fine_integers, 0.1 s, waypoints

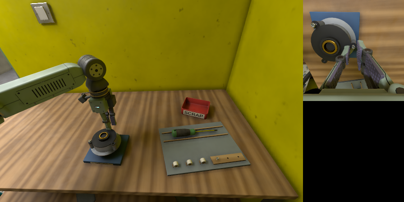R 699 164 95, -1 0 -100, 97 22 0, 16. Base. Camera 359 -165 511, 75 30 -58, 33 -94 -6
69853,16382,9477,-19524,-24537,19,1551,0,0,0

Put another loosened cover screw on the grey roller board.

69857,16386,9499,-19672,-24495,-83,0,-35,-19,-3
